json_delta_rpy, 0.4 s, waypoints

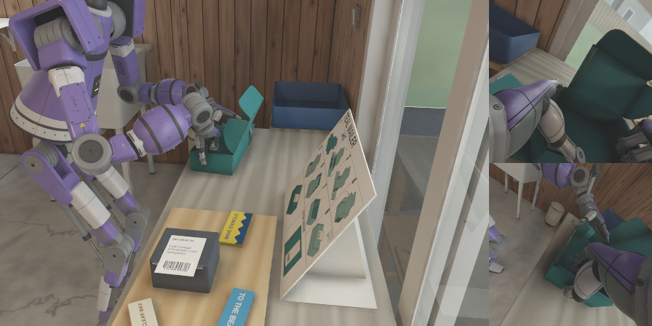R 408 -100 41, 1 -6 -100, 13 99 -6, 19, tips 15 30 123, 24 65 125, 6 65 125, -10 43 58. L 450 68 55, 16 -87 -46, -97 -23 12, 96, tips 17 37 106, 22 -130 107, 4 -130 108, -12 -131 104. Base. Camera 650 -1244 646, -9 88 -47, 99 11 1

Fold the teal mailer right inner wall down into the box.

{"right": {"position": {"x": 0.8, "y": -3.8, "z": -5.1}, "rotation": {"roll": -1.5, "pitch": 0.5, "yaw": 0.0}, "thumb": {"thumb_x": 0.0, "thumb_y": 0.9, "thumb_z": 1.0}, "index": {"index_x": 0.6, "index_y": 0.2, "index_z": -0.2}, "middle": {"middle_x": 0.0, "middle_y": 1.2, "middle_z": 0.0}, "ring": {"ring_x": 0.0, "ring_y": -2.0, "ring_z": 8.0}}, "left": {"position": {"x": -0.2, "y": -1.2, "z": -10.1}, "rotation": {"roll": 0.7, "pitch": -1.9, "yaw": -0.6}, "thumb": {"thumb_x": -18.2, "thumb_y": -5.5, "thumb_z": 1.2}, "index": {"index_x": -1.1, "index_y": 1.8, "index_z": 1.1}, "middle": {"middle_x": 0.0, "middle_y": 0.9, "middle_z": 0.2}, "ring": {"ring_x": 0.1, "ring_y": -0.1, "ring_z": -0.1}}, "base": {"forward": 0.0, "left": -0.1, "turn_left": 0.0}}
